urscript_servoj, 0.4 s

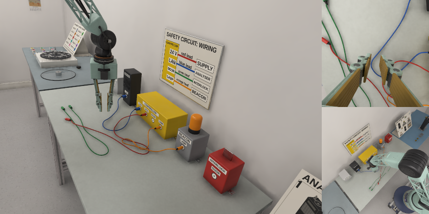R joints 21 31 114 2 35 -62, 672 -240 95, 2 1 -100, 63 -77 0, 26. Torso joints 49. Base. Camera -106 -872 626, 82 34 -46, 43 -90 11
servoj([0.3653, 0.5409, 1.9837, 0.0288, 0.6065, -1.0768])
rq_move(218)
set_torso([0.049])
set_base([0.000, 0.000, 0.0000])

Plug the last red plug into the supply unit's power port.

servoj([0.3295, 0.5122, 2.0568, 0.0461, 0.5728, -1.3615])
set_base([0.000, 0.000, -0.0002])
